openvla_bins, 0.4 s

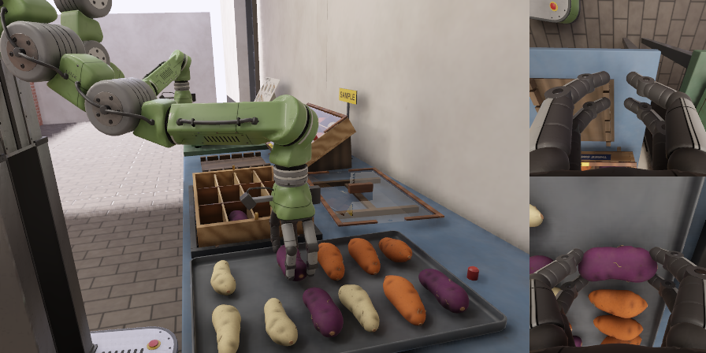R 52 150 690, 4 95 31, -22 -30 93, 77, tips 19 -48 147, 18 45 147, -18 47 147, -18 -48 147. L -316 -196 1481, 4 95 30, -19 -29 94, 19, tips 19 17 146, 18 -17 146, -18 -17 146, -18 16 147. Base. Camera 398, -4 -95 -31

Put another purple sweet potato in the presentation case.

115 76 134 128 128 128 126 128 128 128 128 128 128 128 128 128 128 128 128 128 128 128 128 128 128 38 128 128 128 128 128 128 128 128 128 128 128 128 128 128 128
